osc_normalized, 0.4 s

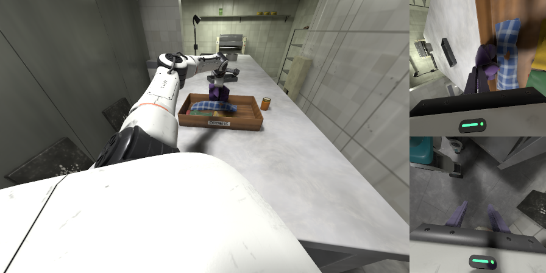R 320 -275 129, 0 0 -100, 100 0 0, 61. L 459 897 162, 33 69 -65, -27 -59 -76, 4. Base. Head 72 38. Camera 97 82 443, 24 75 -62, 95 -31 0

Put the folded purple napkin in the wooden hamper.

[0.000, 0.000, 0.000, 0.000, 0.000, 0.000, 0.05, 0.115, -0.109, -0.064, -0.046, 0.028, 0.001, 0.92, 0.000, 0.000, 0.000, 0.000, 0.000]
